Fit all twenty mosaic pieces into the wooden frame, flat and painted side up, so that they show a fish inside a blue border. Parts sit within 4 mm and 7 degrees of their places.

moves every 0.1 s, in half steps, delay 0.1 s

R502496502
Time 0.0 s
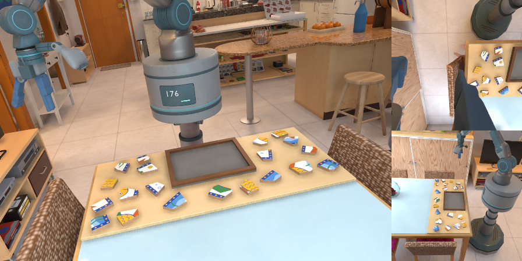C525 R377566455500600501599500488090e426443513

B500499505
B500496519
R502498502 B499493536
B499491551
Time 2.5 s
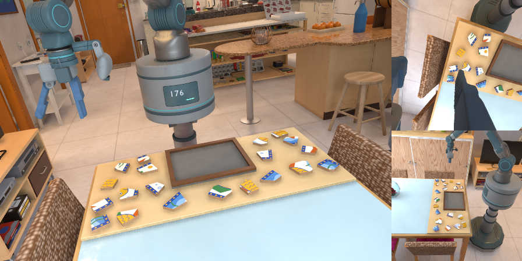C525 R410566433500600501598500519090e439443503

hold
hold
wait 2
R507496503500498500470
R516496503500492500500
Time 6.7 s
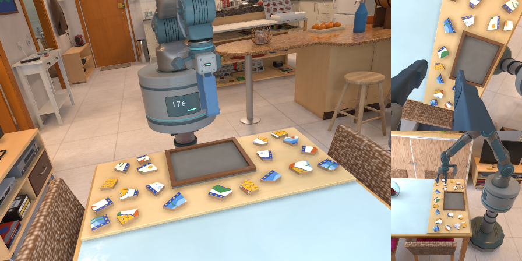C525 R498572437500600500481500598060e481446510

R500536502e501544496
R500536502e501544496
R500538502e501544496
R500536502e501544496
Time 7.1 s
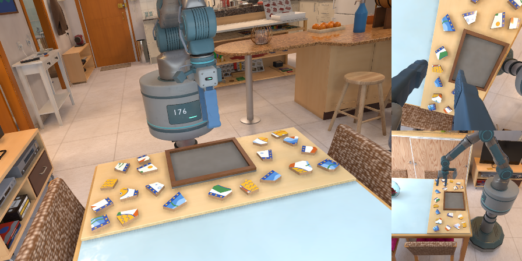C525 R498581437500600500481500598060e481455510

R500538502e501544496
R500540502e501544496
R500540502e501546494
R500538502e501544496
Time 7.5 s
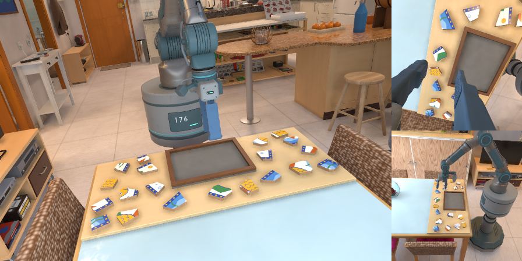C525 R498590437500600500481500598060e481464510

R500538502e501544496
R500536502e501544496
R500536502e501544496
R500538502e501544496
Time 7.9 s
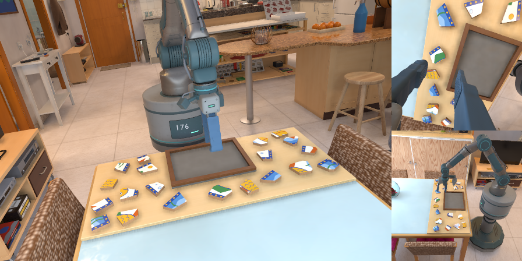C525 R498599437500600500481500598060e481473510

R500538502e501544496
R498536502e501544496
R498532502e500542500
R500524502e500536502
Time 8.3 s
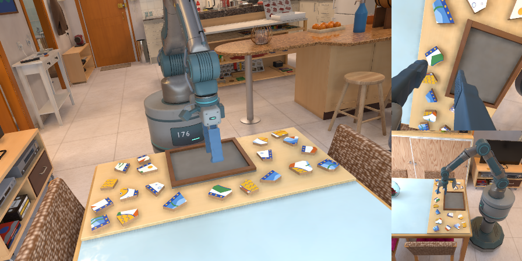C525 R498608437500600500481500598060e481481510

R500512502e500522500
hold
R500498502
hold
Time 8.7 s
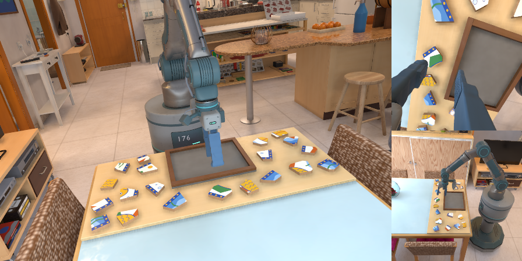C525 R497610437500600500481500598060e480486511

hold
hold
R503500505500504500500
R513502509502512500500
R535506520504528501500
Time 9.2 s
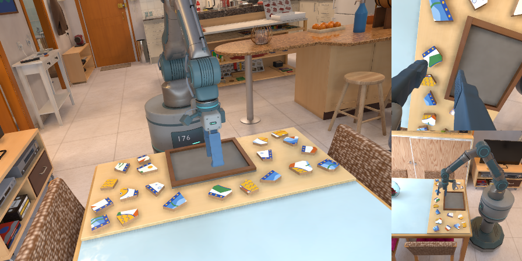C525 R498610438500600500484500599060e481486511

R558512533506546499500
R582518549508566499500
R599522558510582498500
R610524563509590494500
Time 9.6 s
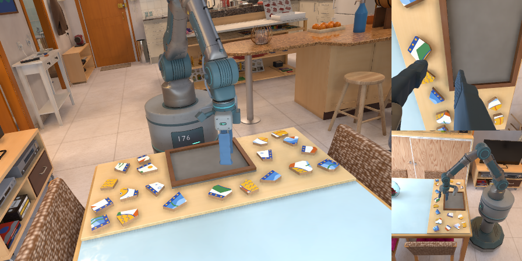C525 R513614446501600505524495597060e486487511

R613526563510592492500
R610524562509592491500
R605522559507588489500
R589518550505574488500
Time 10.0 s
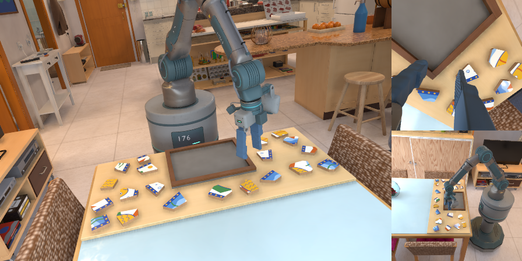C525 R537620459509599507580488559060e497488514

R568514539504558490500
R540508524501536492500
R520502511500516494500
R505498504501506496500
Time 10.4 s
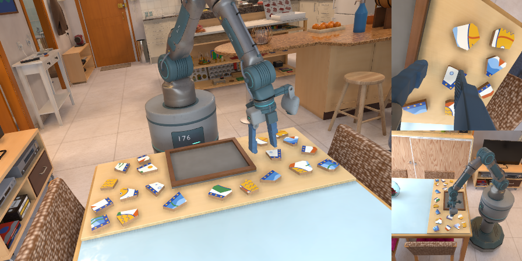C525 R550623466517599504595483525060e503489517

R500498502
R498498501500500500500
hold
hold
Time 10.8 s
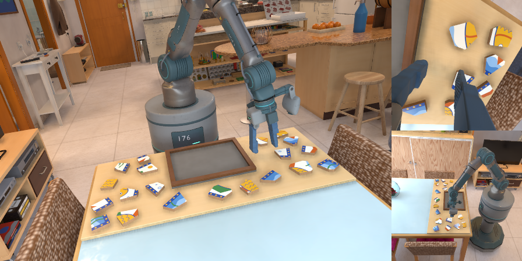C525 R551623466517598504596482523060e503489517

R504496501500504500497
R511496499500512500500
R526498494500526500500
R541498488500538500500
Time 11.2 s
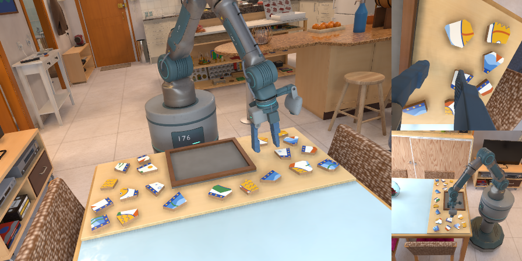C525 R553623466517598503597482517057e504489517

R550496487498544498500
R549494489498544498500
R532496493500532500500
R516496496500518500500
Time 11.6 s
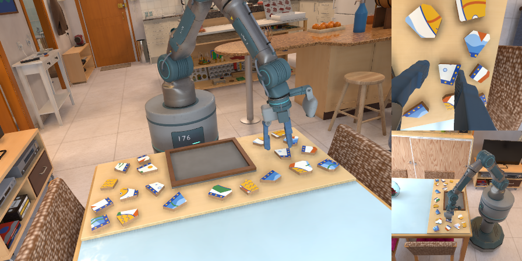C525 R563623463517598497597482486057e509491518

R504496499
hold
hold
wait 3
R498506500
